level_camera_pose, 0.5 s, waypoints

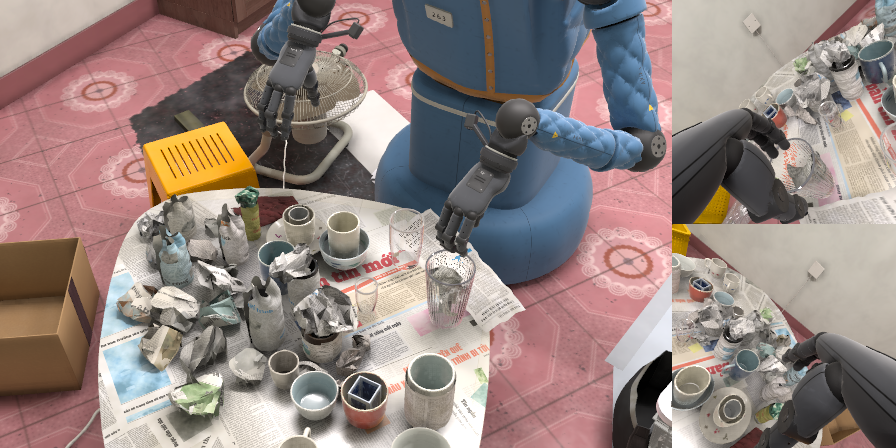R -98 862 1235, 0 100 0, -55 0 -83, 96, tips 17 -13 122, 29 106 123, 6 107 125, -18 107 121. L 197 967 1018, 0 100 0, 69 0 72, 60, tips 17 -9 124, 27 -85 124, 6 -85 124, -16 -86 121. Camera 1160, -2 68 73, 100 3 0
R475715559500600500445500417096t500500500i500500500m500500500r500500500 L549742504500600500569500572060t500500500i500500500m500500500r500500500

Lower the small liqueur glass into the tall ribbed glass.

L549741504500600500569500572079t500513500i501489501m500489501r502527489
